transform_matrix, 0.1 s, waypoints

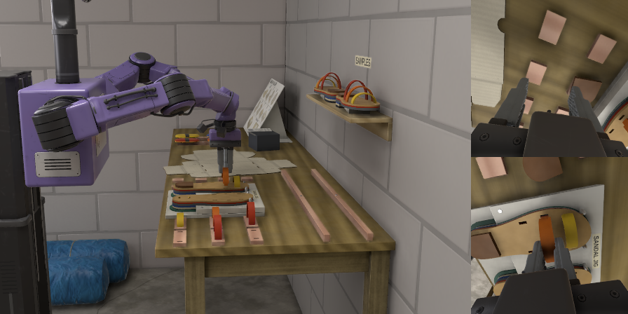R 482 161 95, 0 0 -100, 100 -1 0, 17. L 496 344 67, 0 0 -100, 17 -98 0, 60. Base. Camera 358 -1601 520, 9 97 -21, 100 -9 0
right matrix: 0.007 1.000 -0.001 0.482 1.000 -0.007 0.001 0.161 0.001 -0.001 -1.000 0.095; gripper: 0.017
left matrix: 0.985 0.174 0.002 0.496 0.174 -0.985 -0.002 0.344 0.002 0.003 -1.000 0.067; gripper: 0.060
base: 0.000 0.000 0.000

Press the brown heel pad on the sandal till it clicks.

right matrix: 0.008 1.000 -0.001 0.480 1.000 -0.008 0.000 0.160 0.000 -0.001 -1.000 0.095; gripper: 0.000
base: -0.001 0.000 -0.001
